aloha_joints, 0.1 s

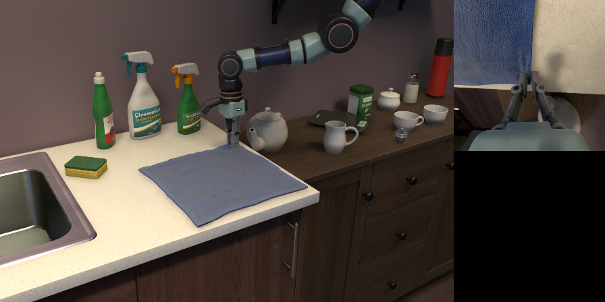R joints 32 32 48 3 -82 -34, 432 -251 927, -1 7 -100, 4 -100 -7, 7. Torso joints 491. Base. Camera 1126 850 1496, -47 -78 -42, -85 52 0
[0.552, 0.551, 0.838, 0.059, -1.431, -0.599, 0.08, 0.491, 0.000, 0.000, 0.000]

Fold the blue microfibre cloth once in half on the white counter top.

[0.548, 0.533, 0.852, 0.064, -1.428, -0.595, 0.06, 0.490, 0.000, 0.000, 0.000]
